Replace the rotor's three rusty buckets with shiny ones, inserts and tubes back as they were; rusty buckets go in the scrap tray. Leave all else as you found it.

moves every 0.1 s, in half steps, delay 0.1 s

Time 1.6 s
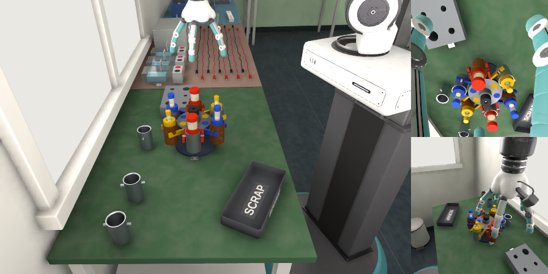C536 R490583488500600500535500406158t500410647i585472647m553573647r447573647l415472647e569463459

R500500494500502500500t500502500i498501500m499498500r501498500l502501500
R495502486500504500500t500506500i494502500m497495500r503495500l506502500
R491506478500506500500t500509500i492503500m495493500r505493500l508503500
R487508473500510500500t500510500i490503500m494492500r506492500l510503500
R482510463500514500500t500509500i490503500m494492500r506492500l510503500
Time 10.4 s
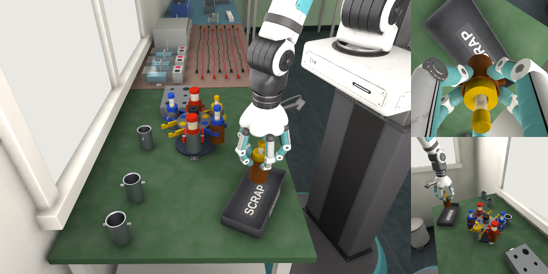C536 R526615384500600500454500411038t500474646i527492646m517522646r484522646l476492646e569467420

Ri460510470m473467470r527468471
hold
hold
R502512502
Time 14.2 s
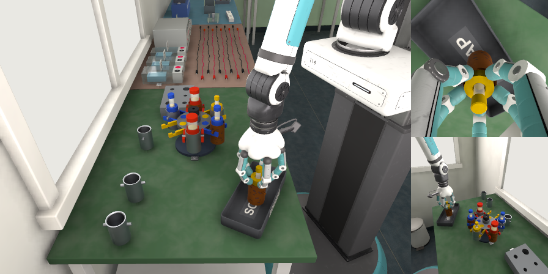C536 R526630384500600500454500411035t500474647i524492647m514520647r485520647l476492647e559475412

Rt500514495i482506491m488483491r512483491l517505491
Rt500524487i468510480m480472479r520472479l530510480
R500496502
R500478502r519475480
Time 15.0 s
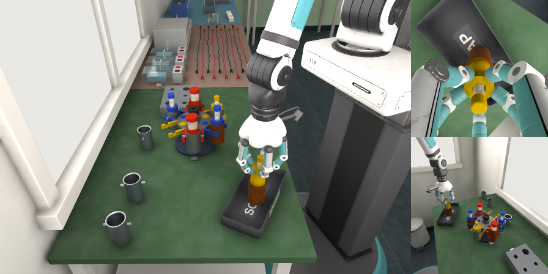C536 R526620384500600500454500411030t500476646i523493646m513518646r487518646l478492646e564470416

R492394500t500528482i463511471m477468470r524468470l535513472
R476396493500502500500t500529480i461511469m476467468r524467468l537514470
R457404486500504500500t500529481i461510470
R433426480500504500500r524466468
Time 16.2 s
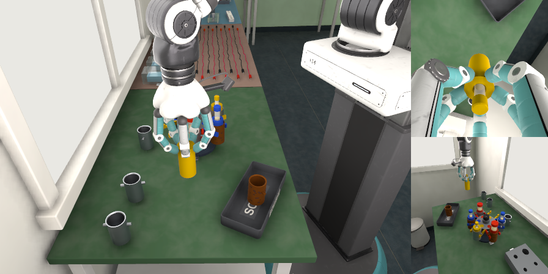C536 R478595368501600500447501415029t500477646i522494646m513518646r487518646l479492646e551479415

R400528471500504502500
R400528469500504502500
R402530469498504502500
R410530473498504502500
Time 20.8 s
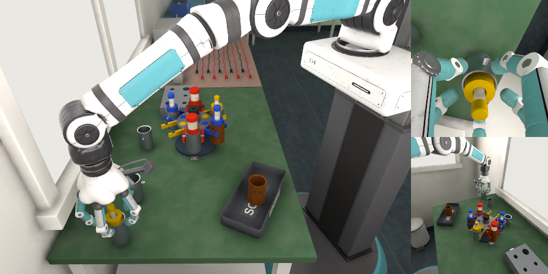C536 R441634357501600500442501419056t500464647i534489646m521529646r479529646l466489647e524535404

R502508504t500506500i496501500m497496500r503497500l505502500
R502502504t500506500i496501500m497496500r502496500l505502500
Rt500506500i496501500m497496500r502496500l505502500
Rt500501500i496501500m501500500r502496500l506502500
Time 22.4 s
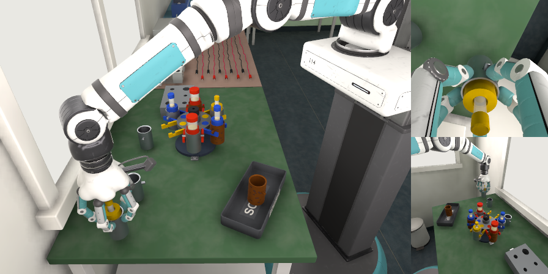C536 R441629357500600500441501419039t500474646i525492645m517523646r484523646l474492646e525529404

R517412553500524500500t500531481i463511473m474468472r524466471l542512469
R522428575500530500500
R525446589500534500500
R529466595500534500500
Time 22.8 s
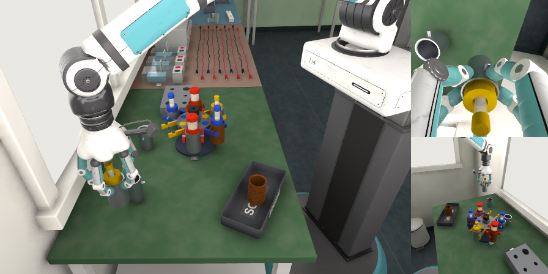C536 R444611367500600500429500430039t500475646i525492645m517523646r484523646l474493646e529509410

R529476597500536500500
R529484595500536498500
R529488593500536498500
R529492593500536500500
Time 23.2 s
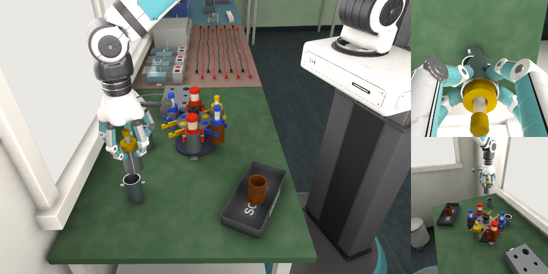C536 R450605387500600500413500452039t500475646i525492645m517523646r484523646l474493646e534493421

R527494593500536500500
R527494595500536500500
R529494597502536500500t500530481i463510473l542511470
R531494600502534500500
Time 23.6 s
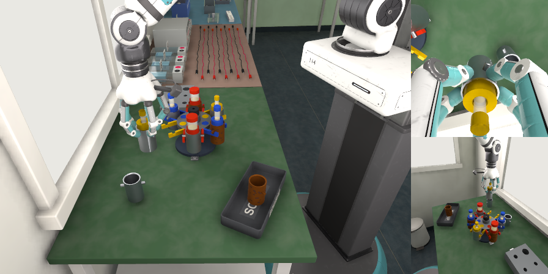C536 R456605407500600499403500477039t500475646i525492645m517523646r484523646l474493646e538485430

R531494600500534500500
R529496599500530498500
R527500591500526498500m473469471r523466471
R522508567500518500500
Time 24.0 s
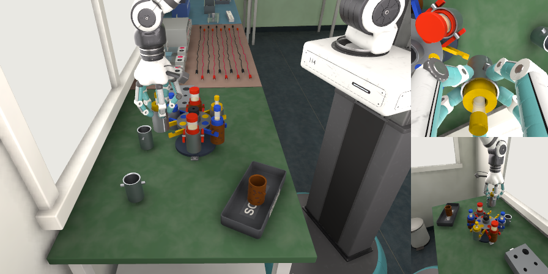C536 R462604428500600500400500502039t500475646i525492645m517523646r484523646l474492646e543479439

R514512541502510500500
R507508520502504500500
hold
hold
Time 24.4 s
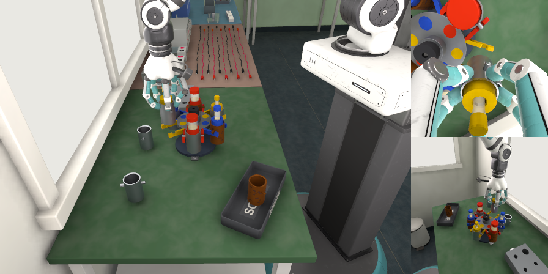C536 R466607439500600500401500511039t500475646i525493645m516523646r483523646l474492647e543478444

Ri463508474r524466471
hold
hold
R502498500
hold
R502498500
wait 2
R502512500
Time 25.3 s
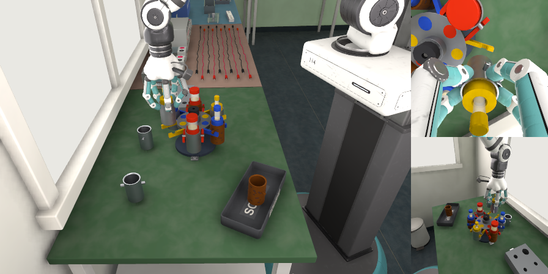C536 R466607438500600500401500511038t500474646i525493645m516523646r483523646l474492647e543478443

R504528500
R504540500
R504544500
R502548502
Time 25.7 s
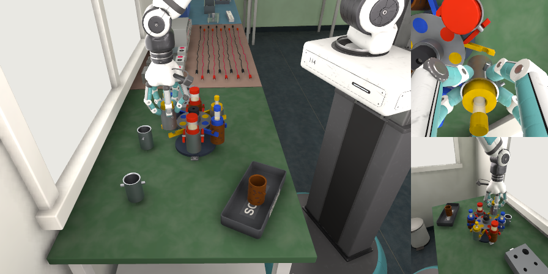C536 R466612438500600500401500511038t500474646i525493645m516523646r483523646l474492647e541480443

R502552502
R502542502
R502530500t499524487i471507482m479475481r520473480l534509479
Rt500508496i489502495m492491495r508490495l513504495
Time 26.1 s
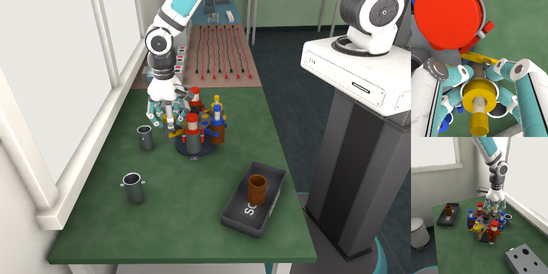C536 R466623438500600500401500511038t500474646i525493645m516523646r483523646l474492647e535486443

R502502502t500499500i500500501m500500501r500500501l500500501
Ri501500500m500501500r500501500l499500500
hold
Rt500500499i500500499m500500499r500500499l500500499
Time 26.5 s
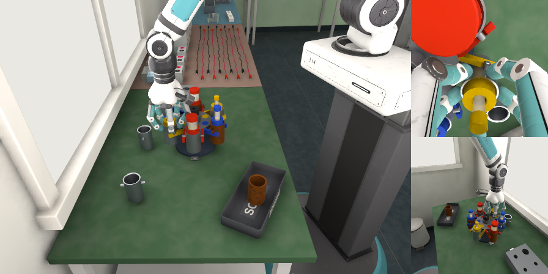C536 R466625438500600500401500511043t500472647i527492647m518524647r482524647l472491648e534487443

Rt500498499i502500499m501502499r499502499l498499499
Rt500492500i506498500m504505500r496505500l494498499
R502498500t500489500i509497500m505508500r494508500l492497499
Rt500493501i507497501m504505501r496505501l494498500
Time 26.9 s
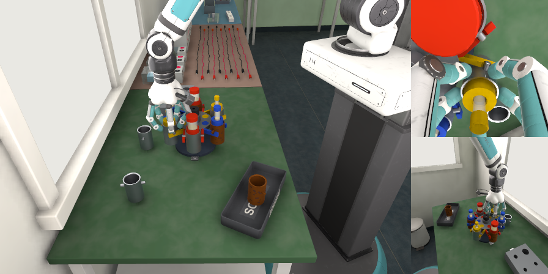C536 R466625438500600500401500511048t500469646i529491646m519526646r481526646l470491647e534487443

Rt500497500i503498501m501502500r499502500l497499500
Rm499499500r501499500
Rm499499500
hold
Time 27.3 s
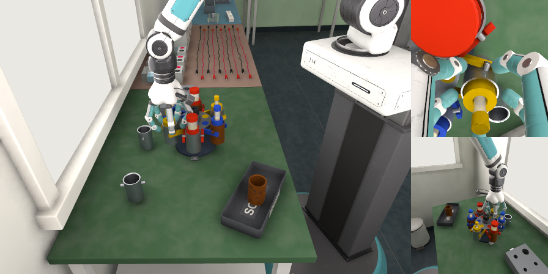C536 R466625438500600500401500511060t500462647i535488647m522531646r477531647l464489647e534487443

Rl501500500
hold
hold
hold
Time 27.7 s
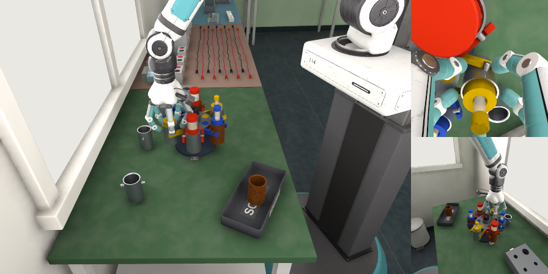C536 R466625438500600500401500511059t500463647i535488647m522530646r478530646l465489646e534487443

hold
R502482502
R502462502
R502438502
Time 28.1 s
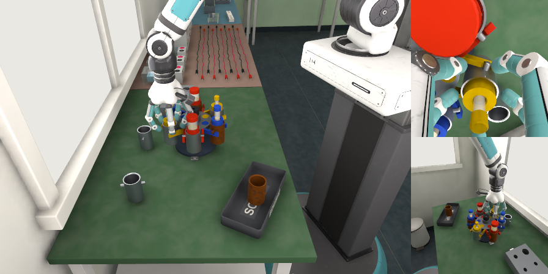C536 R466624438500600500401500511058t500462647i535488647m522530646r478530646l465489646e535486443

R504424500
R512416499500504500500
R528420501500510498500
R560442501500518498500
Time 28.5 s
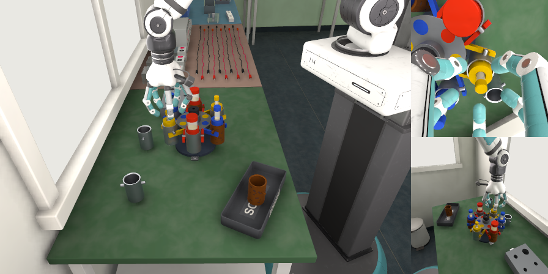C536 R467609438500600500401500513058t500462647i535488647m522530647r478530646l465489646e543478443

R586468501500528500500
R596488501500532500500
R594496499500532500500
R590500499500532500500
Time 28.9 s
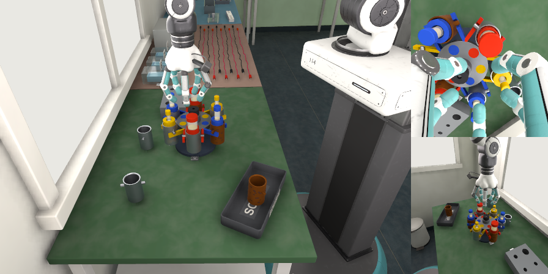C536 R486601438500600500406500533058t500462647i535488647m522530647r478530646l465489646e560466444

R584504502500528500500
R564512503500520498500
R540516502500512498500
R518510501
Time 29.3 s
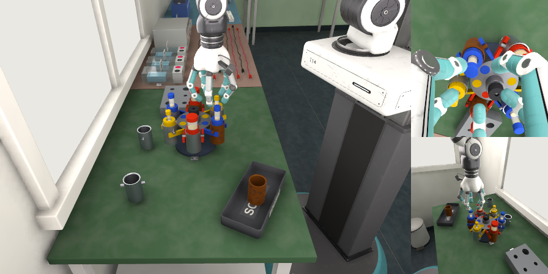C536 R500602438500600500413500549058t500462647i535488647m522530647r478530646l465489646e568463444

hold
hold
R502516502
R502536502
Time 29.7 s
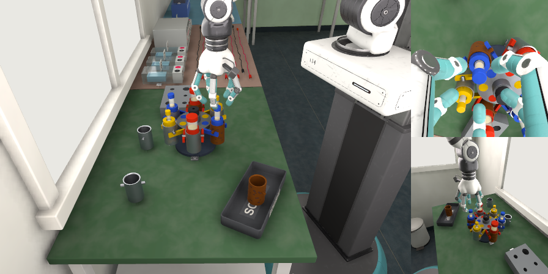C536 R502603438500600500414500551058t500462647i535488647m522530647r478530646l465489646e568463444

R502558502
R502570502
R502566502
R502552502t500502500i498501500m499499500r501499500l501500500
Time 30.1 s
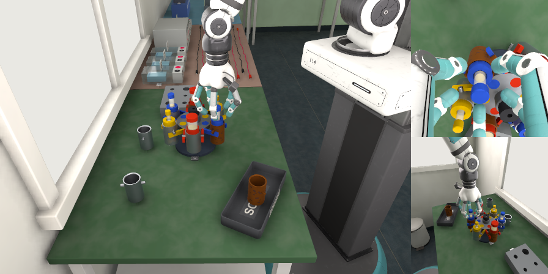C536 R503615438501600500414500551058t500462647i535488647m522530647r478530646l465489646e558468443

R502538502t500505500i495502500m497496500r503496500l504501500
R502526502i495502500
R500512502t500505500i495502500m497496500r503496500l504501500
Rt500505500i495502500m497496500r503496500l504501500
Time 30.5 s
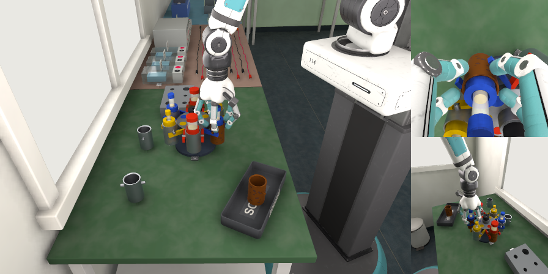C536 R503625438500600500414500551050t500467646i531490647m519527647r480527646l468490646e550472442

Rt500505500i495502500m497496500r503496500l504501500
Rt500505500i495502500m497496500r503496500l504502500
Rt500499500i500500499m500499500r501498500l504502500
R502500502t500499499i500500499r500500499l505502500
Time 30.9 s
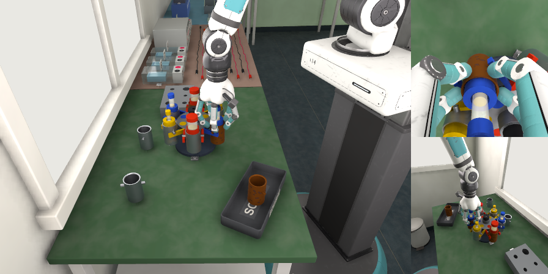C536 R503625438500600500414500551043t500471647i528491647m517524647r482524647l472491647e550472442

Rt500507497i490503496m494492496r506492496l508502497
Rt500520491i473509486m484478486r516479487l523507487
Rt500529484i461513474m476468474r523469475l536511474
Rt500531481i459513469m475465470r525466470l539513470
R502494502i459512470r525467471l538513471
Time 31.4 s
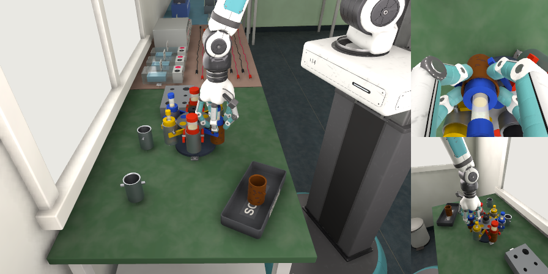C536 R503625438500600500414500551039t500473646i526492646m516523646r483521646l475492646e550473442

R500482502r525468471
R500464500t500529482
R502440500l537513472
R502420500
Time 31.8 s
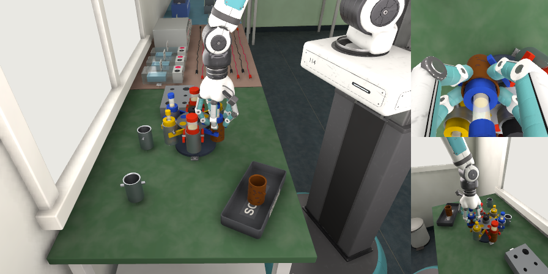C536 R503622438500600500414500551038t500473646i526493646m516523646r483521646l475492646e553471443

R504408500500506500500
R510406493500512500500
R525420473500520500500
R542442454500528500500
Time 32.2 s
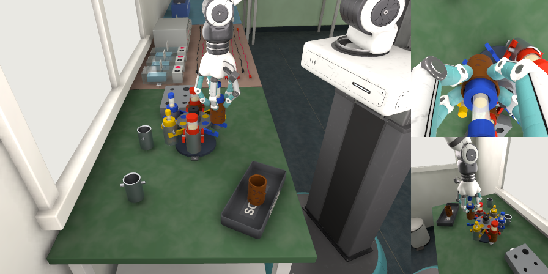C536 R503603437500600500416500555038t500473646i526493646m516523646r483521646l475492646e569463444

R553480441500532500500
R559514437498534500500
R559534437498534498500i459511469r526469471
R555540439498534498500
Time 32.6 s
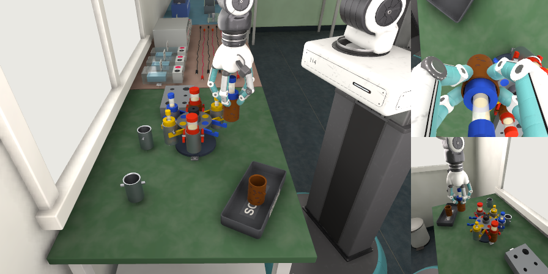C536 R515599423500600500433499574038t500474646i526493646m516523646r483521646l475492646e580459441

R555544439498534500500
R555544437498534500500
R555542439500530500500
R551538445500526500500
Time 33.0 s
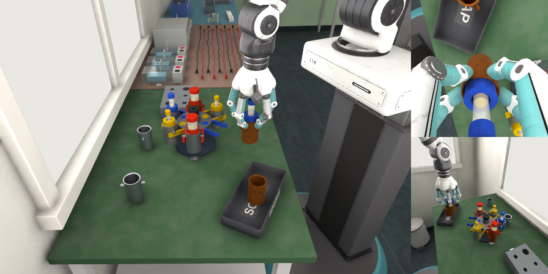C536 R526607411500600500451500587038t500474645i526492646m517523646r484521646l475492646e577461436

R540528458498518500500
R527518473498510500500i458510469r526469471l536513472
R515510487498506500500
hold
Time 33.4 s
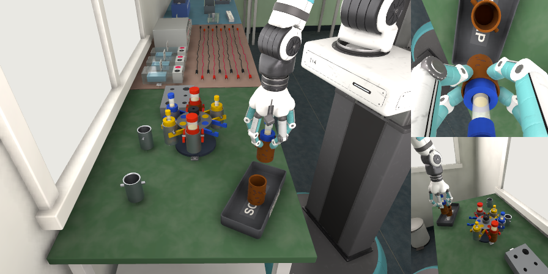C536 R535615401500600501465499594038t500474645i526492646m517523646r484521646l475492645e575463429

hold
hold
hold
R500512504m474467470l536513473
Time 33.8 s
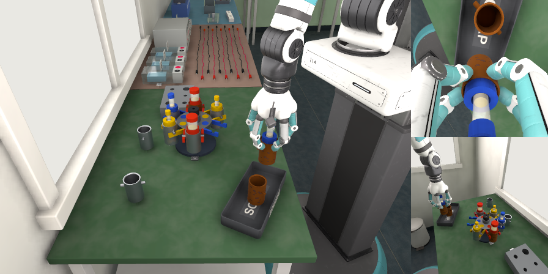C536 R535615401500600500465500594038t500474645i526492646m517522646r484522646l476492645e575463429

R502530504
R502554504
R502566502498498502500
R500562502
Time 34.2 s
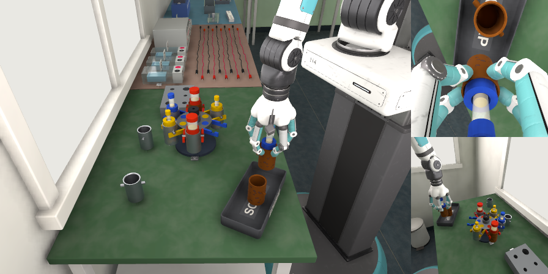C536 R535622401500600500465500594038t500474645i526492646m517523646r484522646l475492645e569466424

R500550504
R502536504
R502524502t500523488i466508479m479473480r521475481l528510482
R502510502t500508497i487503495m492490495r508491495l511504495
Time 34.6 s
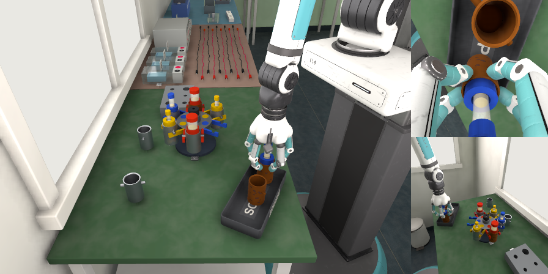C536 R535634401499600500465500594038t500474645i526492646m517523646r484522646l475492645e559473418

Rt500499500i500500501m500500501r500500501l500500501
R502500504i501500500m500501500r500501500l499500500
Rt500500499
Rt500500499i500500499m500500499r500500499l500500499
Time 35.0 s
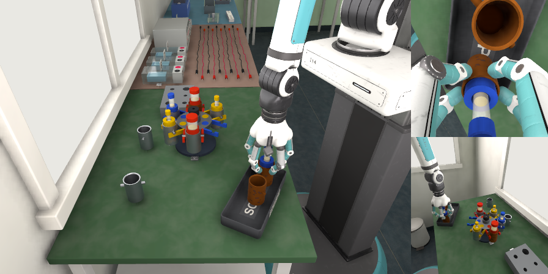C536 R535635401499600500465500594042t500471646i528491647m518524647r483523647l474492647e557474417

Rt500498499i501499499m501502499r499502499l498499499
Rt500495500i504498499m502504499r497504500l494498500
Rt500493500i505498499m503504499r496505500l493498500
Rt500496501i504498500m502503500r498504501l495498501
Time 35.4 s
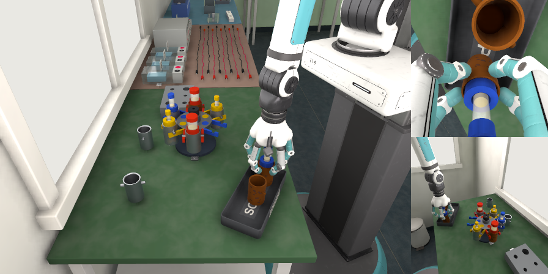C536 R535635401499600500465500594047t500469645i530491646m519526646r482525646l472491646e557474417

R500498502i502499501m501501501
hold
hold
Ri499500500
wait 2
R500488502
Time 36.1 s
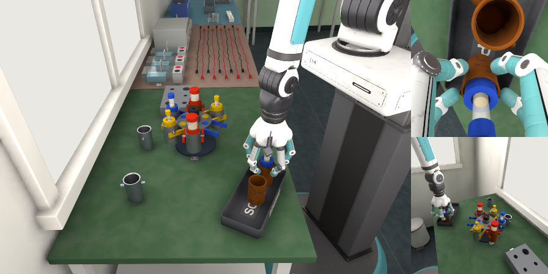C536 R535635401499600500465500594054t500465646i534489647m521529647r480529647l467489646e557474417

R500480500t500501500i498501500m499498500r501498500l501501500
R500476500500500498500t500504500i495502500m497496500r503496500l504502500
R500478502i495502500m497496500r503496500
R500486502t500504500i494502500m497496500r503496500l505501500
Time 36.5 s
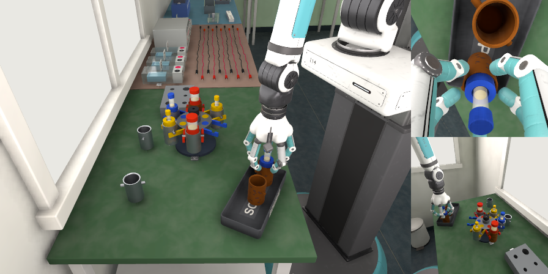C536 R535631401500600500465500593049t500467646i531490647m519526647r481527647l468490647e560472418

R500494502t500504500i494502500m497495500r503496500l505501500
Rt500504500i494502500m497495500r503496500l505501500
Rt500504500i494502500m496495500r503496500l505502500
Rt500504501i494502500m496495500r503495500l505502500
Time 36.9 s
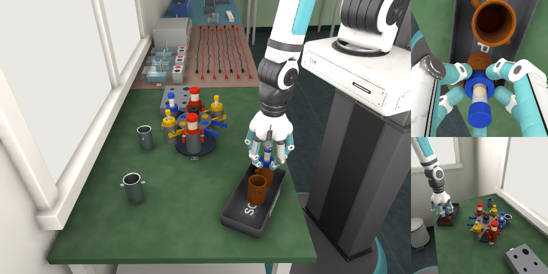C536 R535630401500600500465500594037t500473646i524492647m516521647r485522647l475492647e561471419

Rt500504501i494502500m496495500r500499500l505502500
Rt500505500i499500499m499500499l501500500
Rt500506497i490503495m494492495r506492496l509503496
Rt500517490i474508484m484478484r517477485l525508485
Rt500525484i464512473m477468473r524468474l536511474
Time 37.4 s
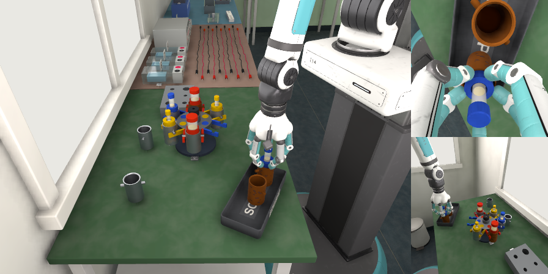C536 R535630401500600500465500594033t500476647i522493647m514519647r485520647l476493647e561471419

Rt500526484i463512472m477469473r524469473l536512473
Ri464513471m477470472r524469472l537511472
Rt500526483i463513471m476470472
Ri463514470m475470471r524468471l538510471
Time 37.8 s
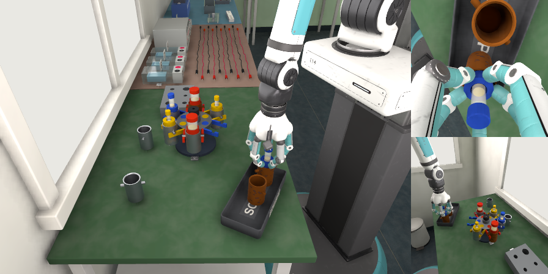C536 R535631401500600500465500594030t500477646i520493647m514517646r486519646l477494646e561471419

Rt500527483m475469470r524467470
R500498504t500527482i462514469m474469469r525467469l539511470
Ri461514468m474468468r525466468l540511469
hold
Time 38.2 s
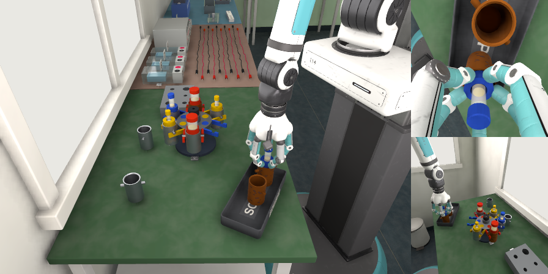C536 R535631401500600500465500594030t500478646i520493646m514517646r486519646l477493646e561471419

hold
R502478502
R502456502
R502430504
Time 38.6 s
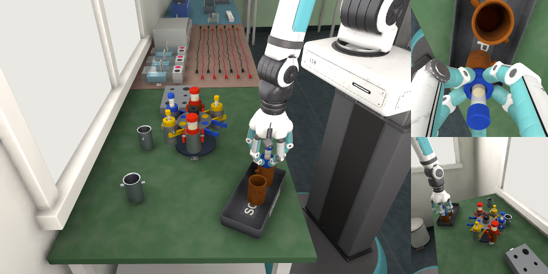C536 R535628401500600500465500594030t500478646i520493646m514517646r485519646l477493646e562470420

R500410502
R496398502
R490396503502502500500
R472400503
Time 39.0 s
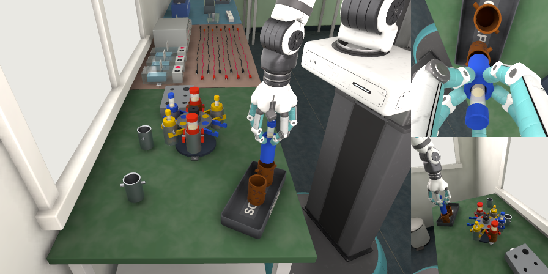C536 R534608401500600500465500594030t500478646i520493646m514517646r485519646l477493646e578461431

R450406503
R424426502500502498500
R404450503i462515468m473469468r526466467l540510468
R392476504
